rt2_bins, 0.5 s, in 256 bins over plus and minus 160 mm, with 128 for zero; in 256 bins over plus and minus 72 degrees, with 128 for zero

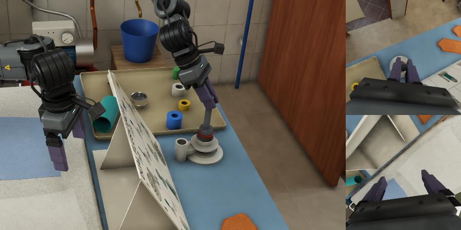R 463 -62 241, 6 13 -99, 37 -92 -10, 94. L 549 388 174, 54 16 -83, 27 -96 0, 17. Base. Camera 1155 -758 1030, -44 69 -58, 81 58 8

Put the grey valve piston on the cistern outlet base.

0 128 128 128 128 128 128 0 129 128 123 128 128 128 255 128 128 128
